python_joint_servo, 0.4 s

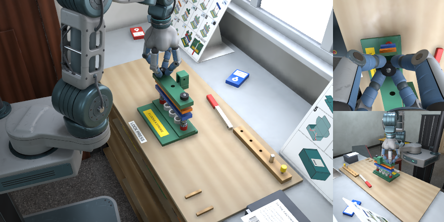R joints 27 -65 6 110 -1 64 80, 472 131 172, -1 0 -100, 75 -66 -1, 20, tips 0 -19 157, 19 0 157, 0 20 158, -20 0 158. Torso joints 539. Base. Camera 217 -793 826, 21 72 -66, 96 -29 -2
arm.servo_j([0.475, -1.130, 0.109, 1.919, -0.017, 1.118, 1.393])
arm.gripper.move(0.020)
arm.move_thumb(0.000, -0.019, 0.157)
arm.move_index(0.019, 0.000, 0.157)
arm.move_middle(0.000, 0.020, 0.158)
arm.move_ring(-0.020, 0.000, 0.158)
torso.move(0.539)
base.move(0.000, 0.000, 0.000)

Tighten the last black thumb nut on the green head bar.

arm.servo_j([0.391, -1.024, 0.053, 1.985, -0.014, 1.097, 2.288])
arm.gripper.move(0.005)
arm.move_thumb(0.000, -0.009, 0.152)
arm.move_index(0.005, 0.000, 0.149)
arm.move_middle(0.000, 0.002, 0.150)
arm.move_ring(-0.003, 0.000, 0.150)
